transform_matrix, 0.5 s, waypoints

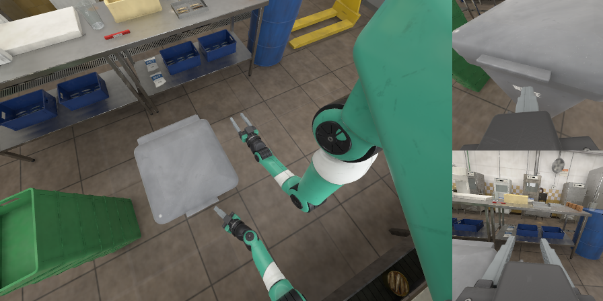R 179 -495 1029, 51 -85 -13, -86 -51 0, 48. L 253 -51 842, 66 -44 -61, -55 -83 0, 0. Base. Camera 204 -56 1687, 3 -36 -93, -100 -7 0
right matrix: 0.067 -0.859 0.508 0.179 -0.106 -0.512 -0.852 -0.495 0.992 0.004 -0.125 1.029; gripper: 0.048
left matrix: 0.507 -0.554 0.660 0.253 -0.340 -0.832 -0.438 -0.051 0.792 -0.003 -0.611 0.842; gripper: 0.000
base: 0.000 0.000 0.000

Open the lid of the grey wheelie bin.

right matrix: 0.067 -0.859 0.508 0.179 -0.106 -0.512 -0.852 -0.495 0.992 0.004 -0.125 1.011
left matrix: 0.507 -0.555 0.660 0.253 -0.341 -0.832 -0.438 -0.051 0.792 -0.003 -0.611 0.825
